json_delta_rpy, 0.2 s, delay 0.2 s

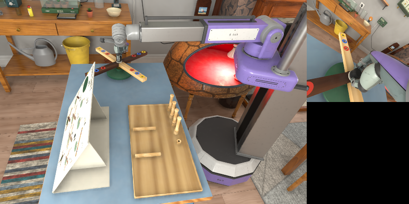R 829 181 109, 0 1 -100, 28 -96 -1, 24, tips 15 26 122, 24 65 123, 6 66 122, -8 28 65, -17 31 57. Camera 427 1177 730, 13 -73 -67, -97 -24 8

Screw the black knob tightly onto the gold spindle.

{"arm": {"position": {"x": -0.7, "y": 0.4, "z": -0.1}, "rotation": {"roll": 0.3, "pitch": -0.1, "yaw": 0.8}, "grip": 0.29, "thumb": {"thumb_x": 0.1, "thumb_y": -1.3, "thumb_z": 0.5}, "index": {"index_x": 0.1, "index_y": 1.3, "index_z": 0.1}, "middle": {"middle_x": 1.0, "middle_y": 1.1, "middle_z": 0.0}}}
